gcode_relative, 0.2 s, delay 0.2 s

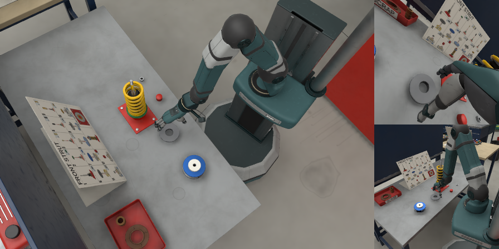R 403 -209 63, 0 0 -100, 83 -55 0, 96, tips 15 -13 123, 22 106 124, 4 106 125. Base. Camera 825 138 1372, -33 -21 -92, -64 77 6

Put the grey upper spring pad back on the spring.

G91 G1 X0.7 Y-0.2 Z-0.6
